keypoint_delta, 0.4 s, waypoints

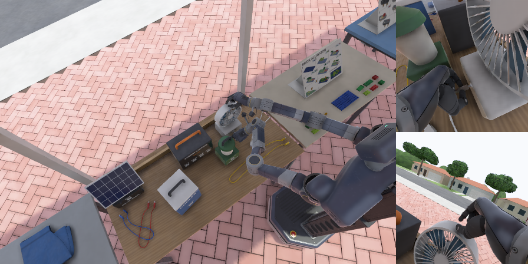R 50 1112 810, -67 73 17, -56 -64 53, 0, tips 15 35 124, 16 58 125, 6 43 74, -10 40 66, -22 39 60. L 97 1390 739, -13 90 41, 84 -12 53, 0, tips 18 -36 105, 18 -57 108, 6 -45 62, -10 -43 56, -22 -42 51. Base. Camera 1426, -11 87 49, 99 13 0

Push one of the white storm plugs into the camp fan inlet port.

R498507501511511491494492509t499484503i500500500m500500500r500500500l500500500 L506498514482504487474499482t504478486i505522484m500500500r500500500l500500500 B500500500
